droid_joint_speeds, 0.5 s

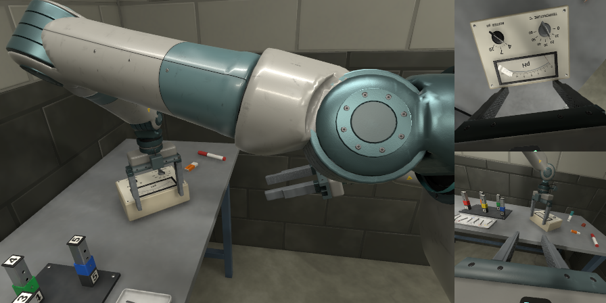R joints 52 4 -84 106 -132 30 5, 397 342 151, -4 95 -31, 100 4 0, 60. L joints -32 107 -7 94 -75 51 43, 430 673 61, 0 -1 -100, 66 -75 0, 120. Torso joints 749. Camera -231 321 567, 88 18 -45, 19 -98 -4

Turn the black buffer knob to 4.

[0.00, 0.00, 0.00, 0.01, 0.00, 0.00, 0.00, 0.53, 0.32, 0.06, -0.28, 0.16, -0.02, 0.01, 0.08, 0.00, 0.000]
